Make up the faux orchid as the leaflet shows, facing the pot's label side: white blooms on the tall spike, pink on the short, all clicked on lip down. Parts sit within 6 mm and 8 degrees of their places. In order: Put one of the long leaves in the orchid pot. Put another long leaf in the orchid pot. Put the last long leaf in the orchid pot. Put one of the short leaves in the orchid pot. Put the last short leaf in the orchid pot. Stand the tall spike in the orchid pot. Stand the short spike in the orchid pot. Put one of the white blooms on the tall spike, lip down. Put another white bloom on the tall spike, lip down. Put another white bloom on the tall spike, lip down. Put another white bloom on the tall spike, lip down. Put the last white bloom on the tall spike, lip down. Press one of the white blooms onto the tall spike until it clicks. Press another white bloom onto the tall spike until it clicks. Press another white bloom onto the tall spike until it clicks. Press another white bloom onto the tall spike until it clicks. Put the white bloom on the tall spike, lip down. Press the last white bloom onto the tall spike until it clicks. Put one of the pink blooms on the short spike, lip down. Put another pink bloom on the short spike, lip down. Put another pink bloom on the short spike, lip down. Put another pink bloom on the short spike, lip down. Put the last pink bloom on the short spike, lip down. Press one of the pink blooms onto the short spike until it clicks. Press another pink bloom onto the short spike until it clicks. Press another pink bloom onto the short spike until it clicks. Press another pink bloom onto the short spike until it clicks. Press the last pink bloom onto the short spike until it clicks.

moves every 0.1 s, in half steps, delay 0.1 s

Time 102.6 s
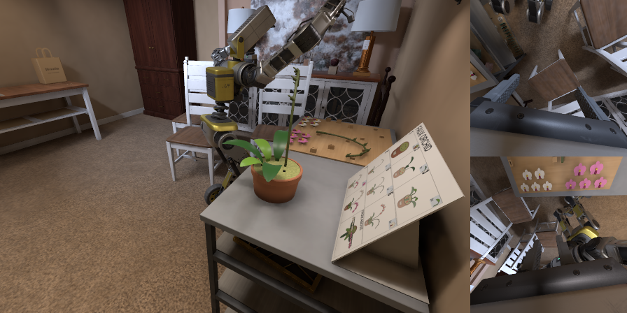C528 R602506551477589539462528412030e571501492 L533556678512599506457500590110e469529709

hold
hold
hold
hold
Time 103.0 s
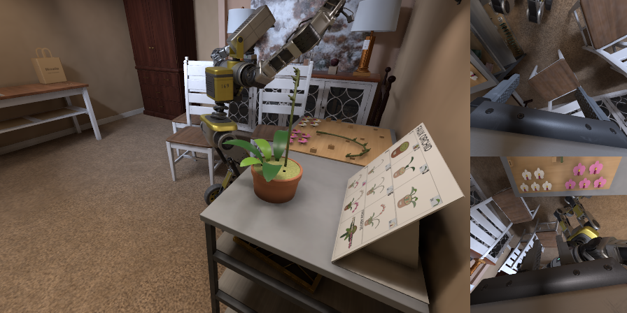C528 R601506551478589539462529412030e571501492 L532556677512599506457500590110e469529709

R500504500 L500504500
R500516500e500516500 L500516500e500516500
R500532500e500532502 L500532500e500534500
R500546500e500546500 L500546500e500546500
R500552500e501550496 L500552500e498548500
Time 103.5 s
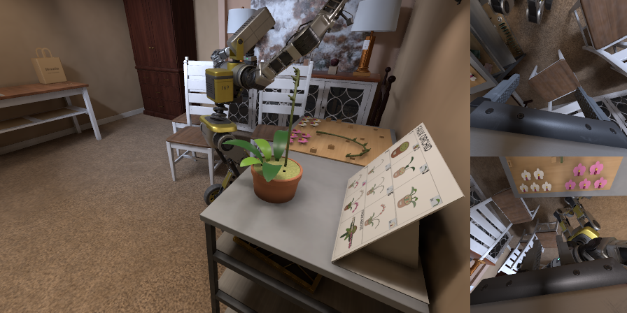C528 R602511551478589539462529412030e571507492 L532561678512599506457500590110e469535709

R500552500e501548496 L500552500e498548500
R500546500e500544498 L500546500e500544500
R500534500e499538504 L500534500e502538500
R500518500e500524508 L500518500e502526498
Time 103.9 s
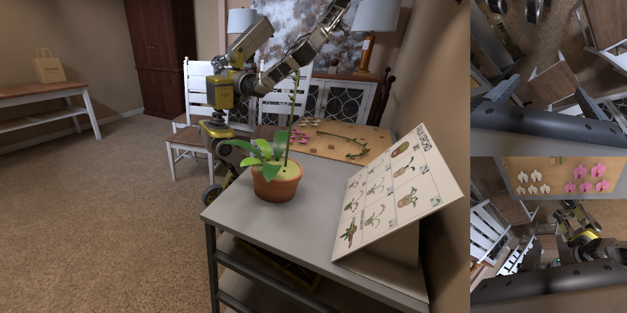C528 R602521551478589539462529412030e571516492 L532572678512599506457500590110e468545709

L500506500
hold
hold
hold
